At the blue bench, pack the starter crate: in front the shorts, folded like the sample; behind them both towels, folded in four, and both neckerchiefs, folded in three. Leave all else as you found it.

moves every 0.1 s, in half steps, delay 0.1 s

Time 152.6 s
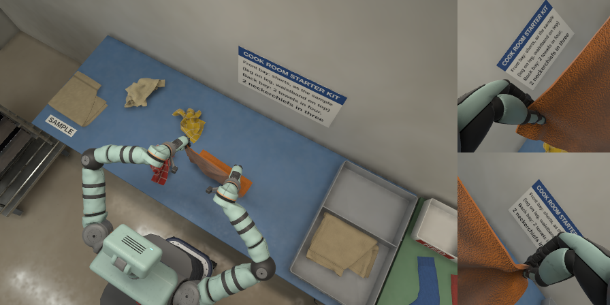C570 R499828346512597521535476591000t512533604i518540605m504535601e522815254 L446831378512597521436524427000t513466606i519455606m503459606e353813357

R482524473496500501500 L482524473495500503500
R484524471495500503500 L482524473495500503500
R484526471495500503500 L484526471495500503500
R484526473495500503500 L484528471495500503500
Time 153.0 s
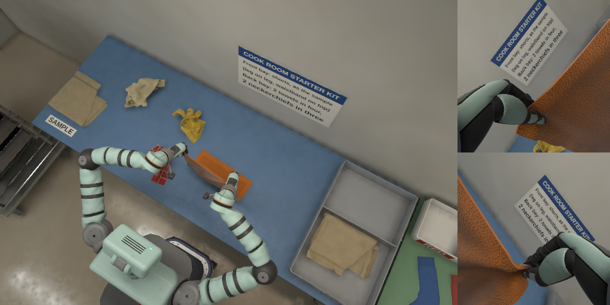C570 R496835339510598518535480591000t512533604i518540605m504535601e524816250 L442838371511598517435520426000t513466606i519455606m503459606e349814357

R482526473495500503500 L482528473495500503500
R482528473493500503500 L482528473495500503500
R482528473 L482528473495500503500
R482528471495500503500 L482528473495500503500
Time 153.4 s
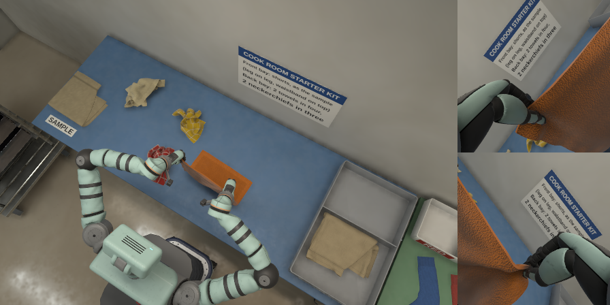C570 R492842333508599514536484592000t512533604i518540605m504535601e525817247 L438845365508599514435516426000t513466606i519455606m503459606e346815357

R482530471495498503500 L482528471495500503500
R482530471495498503500 L483530469495500503500
R482530471495500503500 L482532471493500503500
R482532471493500503500 L482532471
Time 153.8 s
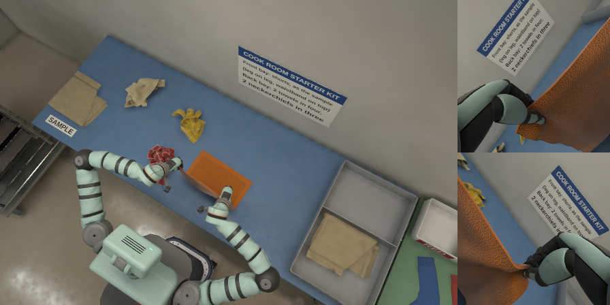C570 R489849328506599512535487593000t512533604i518541605m504535601e526818244 L435852360506599512435513425000t513466606i519455606m503459606e344816357

R480532471 L482532471496500501500
R480532471496500501500 L482532471495500503500
R480532471495500503500 L481532469495500503500
R483534469495500503500 L481534469495500503500
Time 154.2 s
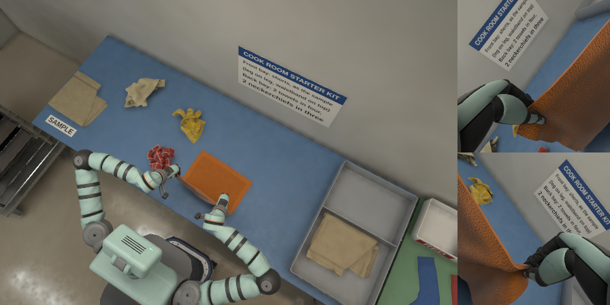C570 R485857321505600508535491593000t512533604i518541605m504535601e527819242 L431860354505600508435509425000t513466606i519455606m503459606e343817357

R483532469495500503500 L482534471495500503500
R484526475495500503500 L486526475495500503500
R489518482 L489518482
R493508491 L493508491
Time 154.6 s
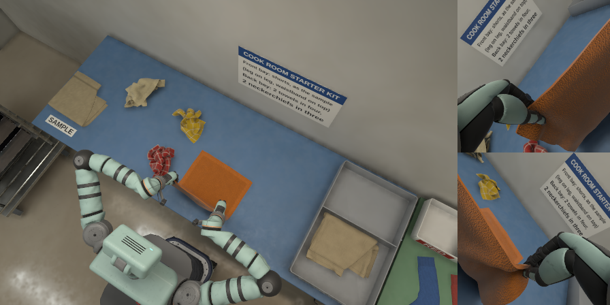C570 R481864316502600505536494593000t512533604i518541605m504535601e528821241 L428867348503600505435506425000t513466606i519455606m503459606e342819358

L497500495
R498498498498500500500 L498498498498500500500
hold
hold
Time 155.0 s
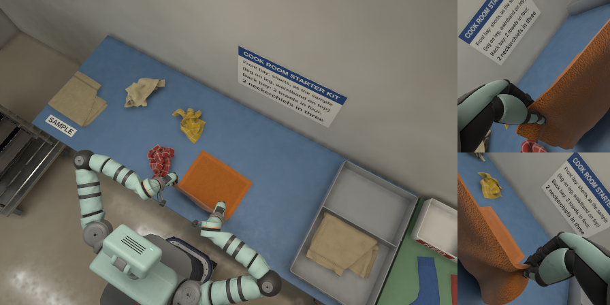C570 R481865315502600504536495593000t512533604i518541605m504535601e528821241 L427868347503600504435505425000t513466606i519455606m503459606e342819358

L498496498
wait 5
R501502504 L503502505
R506508511500502502500 L506506513500500502500
R513514518498502502500 L511512520498500502500
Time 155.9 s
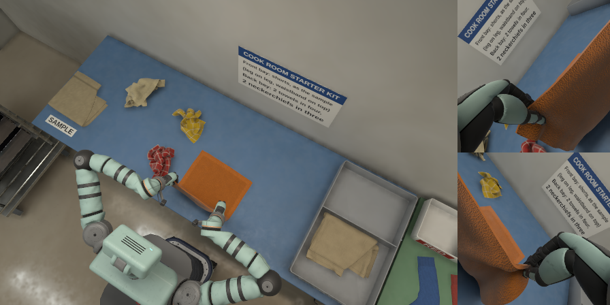C570 R482865316502600504536495593000t512533604i518541605m504535601e528821241 L428868348502600504435505425000t513466606i519455606m503459606e342820358

R516516525498500502500 L514516526496500501500
R516520527496500501500 L516518529
R514520525496502501500 L514518526498500502500
R515520523498502502500 L512518526498500502500
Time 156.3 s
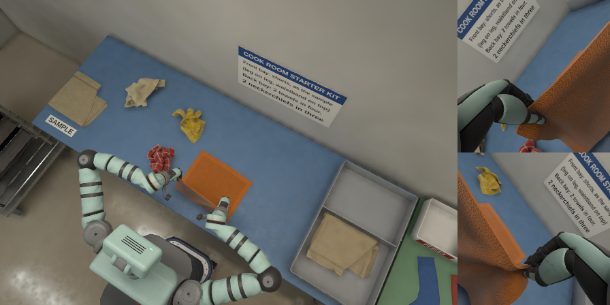C570 R485870322501600501537499593000t512533604i518541605m504535601e528825244 L431873354501600502435502424000t513466606i519455606m503459606e344823359

R515520523498502502500 L514518525498500502500
R515522523498502502500 L514520525498500502500
R514522525498502502500 L512522526496500501500
R514522525498502502500 L512524526496500501500
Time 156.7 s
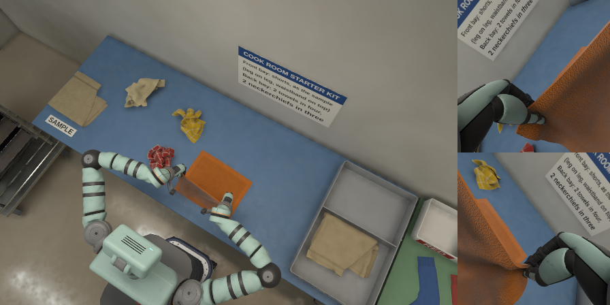C570 R489875327499600499538502592000t512534604i518541605m504535601e528829248 L435878360499600499435499424000t513466606i519455606m503459606e346828361

R513522522498502502500 L512524526498500502500
R511524522498502502500 L512524524498500502500
R513524522496502501500 L512522524498500502500
R513524522496502501500 L511524522496500501500
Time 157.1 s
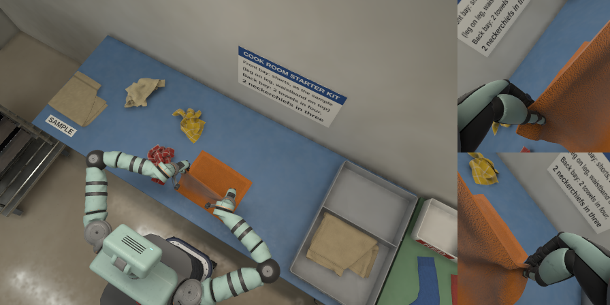C570 R492881333497600496539505592000t512534604i518541605m504535601e528833251 L438884366497600496435495425000t513466606i519455606m503459606e349832362

R513524520498502502500 L511526522
R513524520498502502500 L512524524498500502500
R513524522498502502500 L512524524498500502500
R511524522498504502500 L511522522496500501500
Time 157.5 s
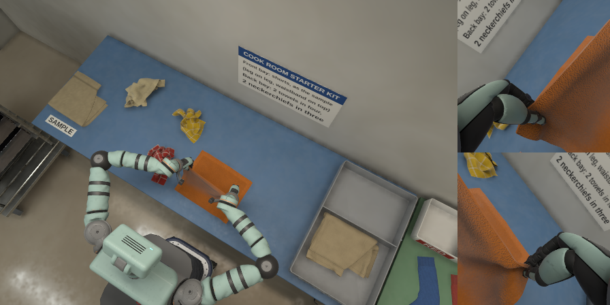C570 R495887338496600493541508591000t512534604i518541605m504535601e527837255 L440890372495600493435492425000t513466606i519456606m503459606e352837363

R511524520498502502500 L511522522496500501500
R511522520496502501500 L511522522498500502500
R513522520496502501500 L511522522498500502500
R513522520497502504500 L511522522496500501500
